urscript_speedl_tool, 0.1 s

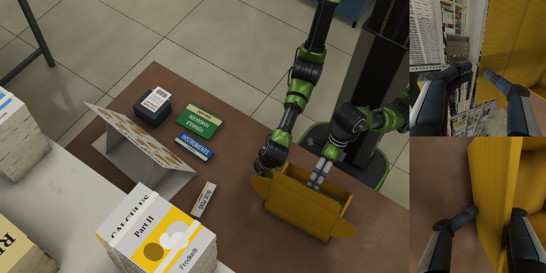R 217 1705 816, 33 92 -21, 78 -39 -49, 3, tips 0 -6 142, 12 15 145, -12 14 146. L 300 1383 666, -49 45 -74, 21 89 40, 21, tips 0 20 145, 12 -18 146, -12 -19 146. Base. Camera 1730, -3 85 52, 100 3 0

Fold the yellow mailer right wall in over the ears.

speedl(in_tool([0.000, 0.000, 0.000, 0.00, 0.00, 0.00]), a=5) # right
rq_move(255) # right
set_thumb([0.000, 0.000, 0.000]) # right
set_index([0.000, 0.000, 0.000]) # right
set_middle([0.000, 0.000, 0.000]) # right
speedl(in_tool([-0.003, 0.083, 0.051, -0.20, -0.01, 0.07]), a=5) # left
rq_move(211) # left
set_thumb([0.000, 0.000, 0.000]) # left
set_index([0.000, 0.000, 0.000]) # left
set_middle([0.000, 0.000, 0.000]) # left
set_base([0.000, 0.000, 0.00])
